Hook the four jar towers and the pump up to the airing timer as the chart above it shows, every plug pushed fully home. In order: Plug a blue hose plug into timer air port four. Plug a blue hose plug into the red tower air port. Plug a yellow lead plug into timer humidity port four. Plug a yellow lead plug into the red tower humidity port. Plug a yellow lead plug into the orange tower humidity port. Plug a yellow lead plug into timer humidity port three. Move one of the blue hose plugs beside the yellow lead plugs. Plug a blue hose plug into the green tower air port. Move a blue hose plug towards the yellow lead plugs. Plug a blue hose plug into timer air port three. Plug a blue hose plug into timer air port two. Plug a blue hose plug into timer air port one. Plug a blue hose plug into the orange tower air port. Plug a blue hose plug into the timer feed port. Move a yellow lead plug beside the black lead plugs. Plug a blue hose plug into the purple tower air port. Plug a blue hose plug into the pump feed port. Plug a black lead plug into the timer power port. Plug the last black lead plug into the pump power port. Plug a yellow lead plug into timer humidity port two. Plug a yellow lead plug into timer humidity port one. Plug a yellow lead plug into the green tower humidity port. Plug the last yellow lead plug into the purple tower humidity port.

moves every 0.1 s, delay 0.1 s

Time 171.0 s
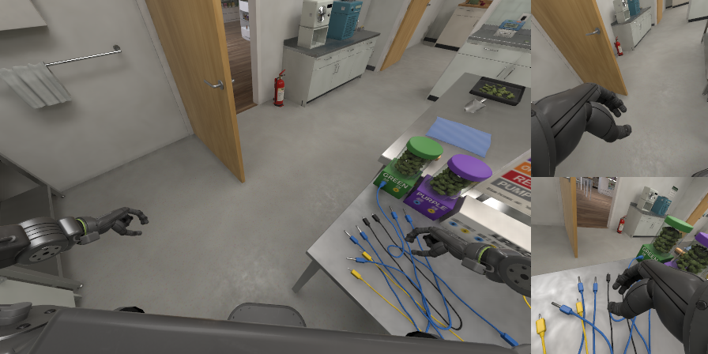C551 R608628297463593506517500599021t512522604i520556605m505556605r492534555l482533550e629544211 L408628312538593501501500400021t512478604i520444605m506444605r492466555l482467550e377533242 E504550

hold
hold
hold
hold
hold
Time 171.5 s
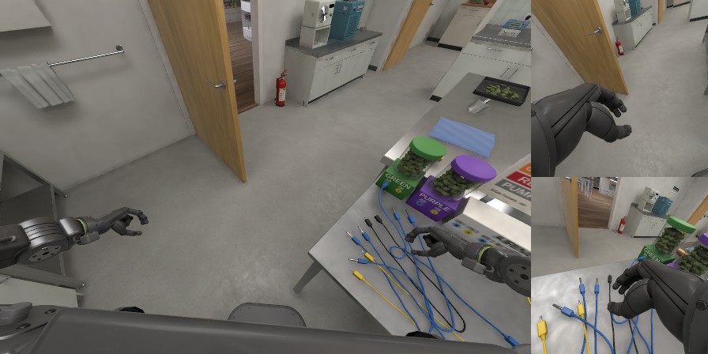C551 R607628297463593506516500599021t512522604i520556605m505556605r492534555l482533550e627544212 L407628312538593501502500400021t512478604i520444605m506444605r492466555l482467550e375533242 E504550

R507501504500508500500
R515502509500517500500
R527504516500528500500
R535505523500537500500
R541506527500544500500
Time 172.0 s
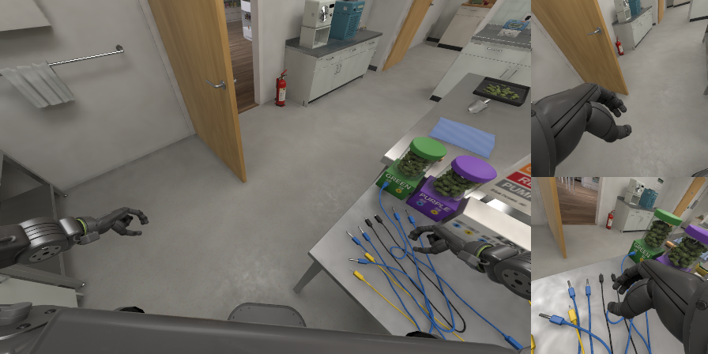C551 R612629300464593512534501594021t512522604i520556605m505556605r492534555l482533550e628546212 L407628312538593501501500400021t512478604i520444605m506444605r492466555l482467550e375533242 E504550

R543506529501547499500
R544505530501548498500e507520527
R544504530501549498500e511504542
R544504530501549498500e511497554
R543507531501548499500
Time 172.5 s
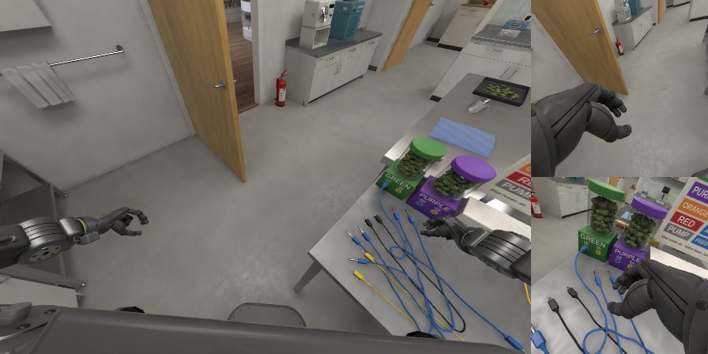C551 R630632312478593530583501556021t512522604i520556605m505556605r492534555l482533550e629557217 L407628312538593501502500400021t512478604i520444605m506444605r492466555l482467550e375533242 E504550

R541515532501546499500
R537524532500542499500
R527531528500532499500
R516534521500520498500
R507526512500510499500e494510533
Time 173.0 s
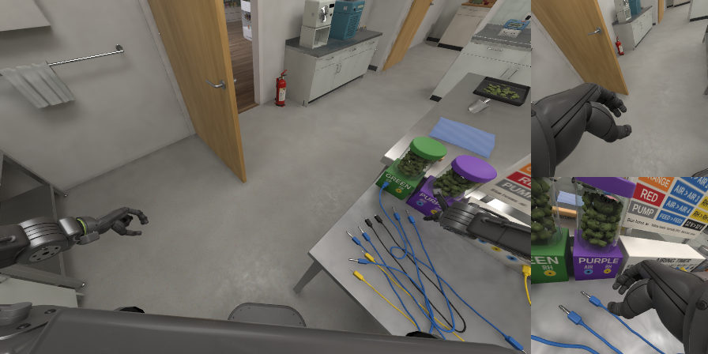C551 R645639324498593538600501504021t512522604i520556605m505556605r492534555l482533550e631556243 L407628312538593501502500400021t512478604i520444605m506444605r492466555l482467550e375532242 E504550

hold
hold
hold
hold
hold
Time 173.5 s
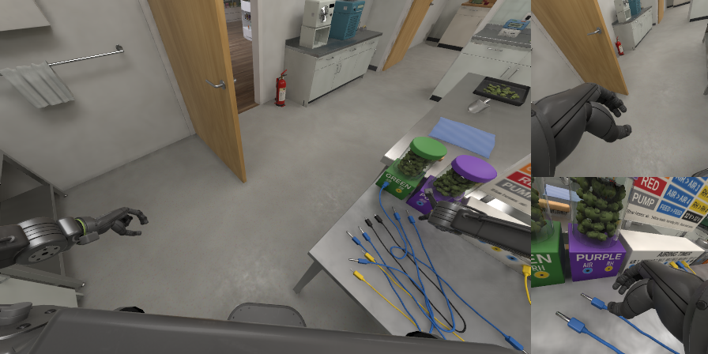C551 R646644326500593538600500499021t512522604i520556605m505556605r492534555l482533550e630558251 L407628312538593501501500400021t512478604i520444605m506444605r492466555l482467550e375532242 E504550

hold
hold
hold
R501500499
hold
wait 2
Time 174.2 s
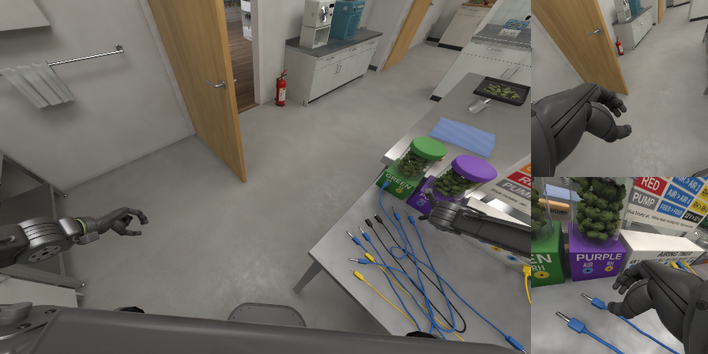C551 R646645326500593538600500499021t512522604i520556605m505556605r492534555l482533550e630558251 L407628312538593501502500400021t512478604i520444605m506444605r492466555l482467550e375532242 E504550

R500510503500502500500
R501521508500504499500
R501530511500504499500e490518529
R501533513500504500500e488521529
R500531511
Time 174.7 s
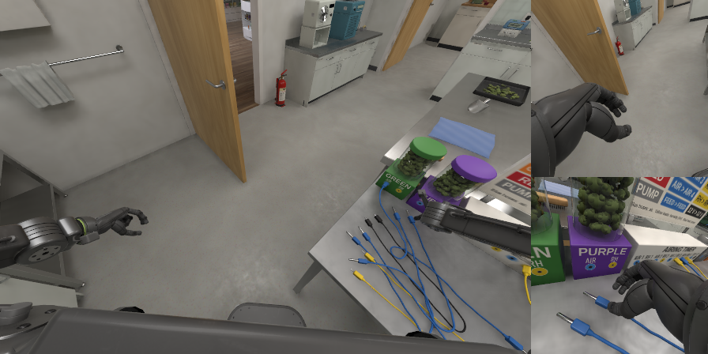C551 R647651329502593538600500495021t512522604i520556605m505556605r492534555l482533550e629561256 L407628312538593501502500400021t512478604i520444605m506444605r492466555l482467550e375532242 E504550

R500527509t500503500i500498500m501498500
R500517505t500505500i500495500m501496500
R500509503m500495500
Rt500504500i500495500m500495500
Rt500504500i500495500m500496500
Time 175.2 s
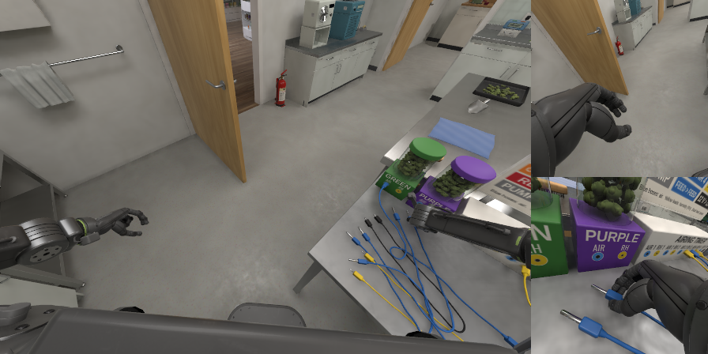C551 R647660332502593538600500494013t512526604i520552605m506553605r492534555l482533550e625568263 L407629312538593501502500400021t512478604i520444605m506444605r492466555l482467550e375533242 E504550

Rt501500500i500499500m500496501
Rt501506498i499497499m499498499
Rt502518493i498492496m499494497r500500498l500500498
R499502499500500500500t503528488i498487495m499490495l501500498
R499501499t503528486i498486494m499488494r500500497
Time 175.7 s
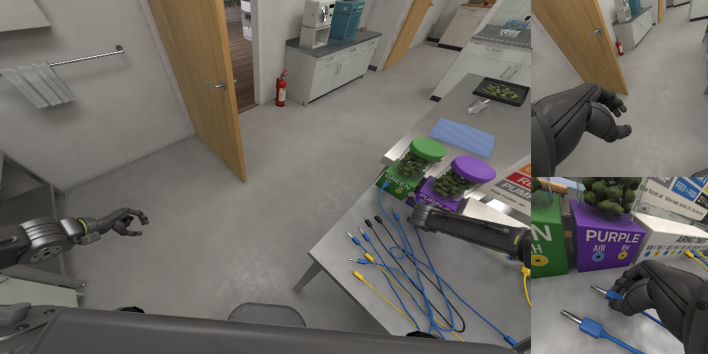C551 R647660333503593538600500494009t512528604i519550605m505550604r492534554l482533549e625568264 L407629312538593501502500400021t512478604i520444605m506444605r492466555l482467550e375533242 E504550

Rt504527487l501501498
Rr500500498
Rr500500498l500500498
Rt503526488r500500498l500500498
R500499499
R500489498i498485494r500500498l500500498
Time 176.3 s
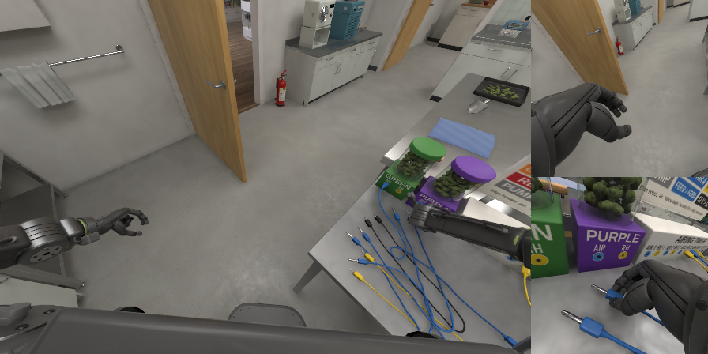C551 R647660332503593538600500494008t512529604i520550605m505550604r492534551l482533546e625568264 L407629312538593501502500400021t512478604i520444605m506444605r492466555l482467550e375533242 E504550

R500475496
R503455488500502500500t503523490i497487495m500489496r500501498l500501498
R507442476500504500500t502520492i497490496m500491496
R516441460500510500500t503522490i497488495m500489495
R525448447500516500500t504525488i498486494m500488494r500501499l500501499
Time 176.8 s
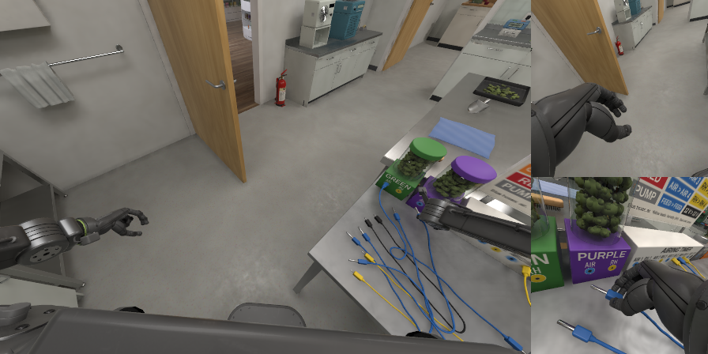C551 R648647328504593537600499491009t512529604i520550605m505551605r492534548l482534543e628562256 L407629312538593501501500400021t512478604i520444605m506444605r492466555l482467550e375533241 E504550

R535467437500523500500t504526488m500487494
R543484431500528500500i497486494
R548497428500532501500r499501499
R551504427500533500500
R552508427500534500500e500497476
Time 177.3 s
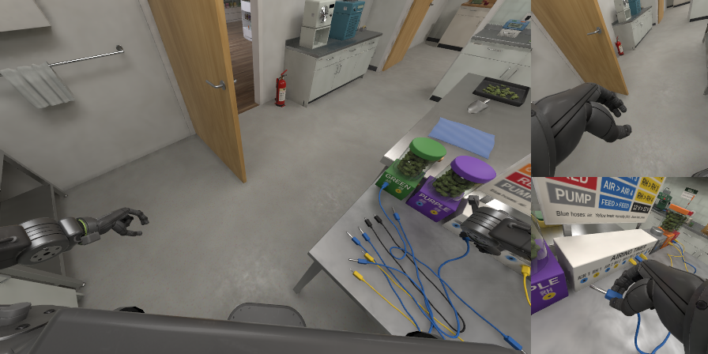C551 R663637304515593535591500459008t512529604i520549605m507551605r491536547l482535542e632556237 L407629312538593501502500400021t512478604i520444605m506444605r492466555l482467550e375533242 E504550

R552512430499533500500e499500485
R548525443499529500500
R543537461499523500500
R537538485500514499500
R531531503
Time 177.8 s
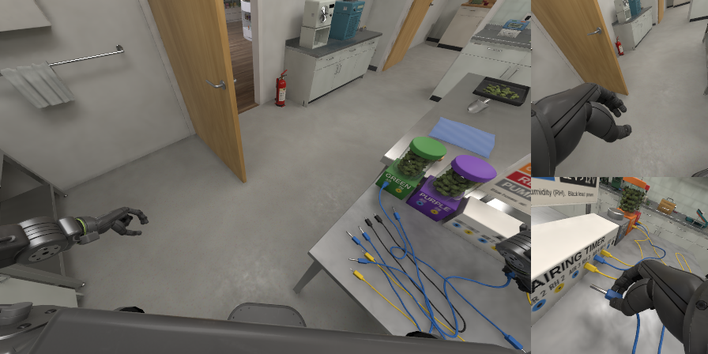C551 R683645281527593526568501427008t512529604i520550605m507550605r491536547l482535542e632556234 L407628312538593501501500400021t512478604i520444605m506444605r492466555l482467550e375532242 E504550

R520518509
hold
R503502503
R500500501500500500500t505523490i498488495m498489494
Rt504518493i498490497m498491496
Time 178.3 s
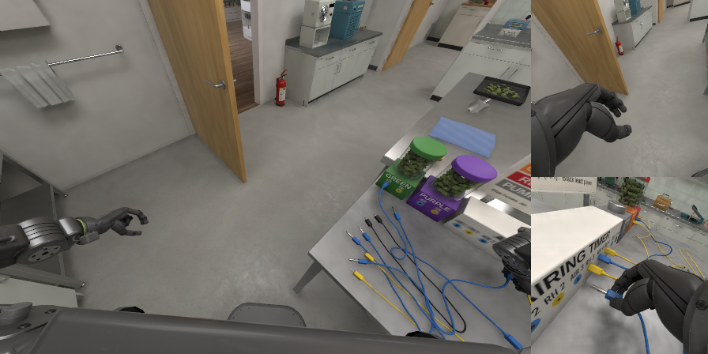C551 R689651282529593525565500424008t512529604i520550605m507550605r491536547l482535542e631561243 L407628312538593501502500400021t512478604i520444605m506444605r492466555l482467550e375532242 E504550

hold
hold
Ri498489496
hold
hold
hold
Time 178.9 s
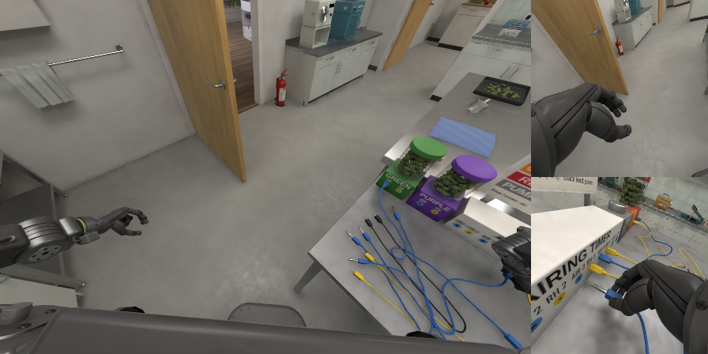C551 R689651283528593524565500424009t513529604i520550606m505550605r491536547l482535542e631561244 L407628312538593501502500400021t512478604i520444605m506444605r492466555l482467550e375532242 E504550

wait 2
R503499501499499501500
R507498504498498502500
R509498506498498503500
R509498507
R507499505
